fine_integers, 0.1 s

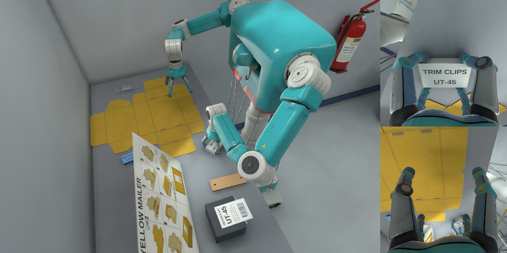R 388 -143 159, 0 2 -100, -70 71 1, 126, tips 0 -73 123, 72 0 123, 0 72 123, -72 0 123. L 285 144 12, 0 -1 -100, 10 100 -1, 75, tips 0 46 123, 45 0 123, 0 -42 123, -42 0 123. Base. Camera 503 762 891, -11 -65 -75, -97 23 -6
38848,-14338,15889,-11915,29027,259,12610,0,-7261,12319,7247,0,12324,0,7245,12325,-7246,0,12325,28450,14409,1199,-1562,-31351,106,7494,0,4603,12323,4490,0,12282,0,-4231,12301,-4159,0,12262,0,0,0

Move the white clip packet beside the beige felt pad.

38866,-14332,15880,-11916,29029,258,12610,0,-7253,12323,7235,0,12329,0,7235,12329,-7235,0,12329,28483,14531,1850,-1551,-31341,79,5973,0,3615,12240,2294,0,11897,0,-2171,11920,-2509,0,11983,-4,0,-2
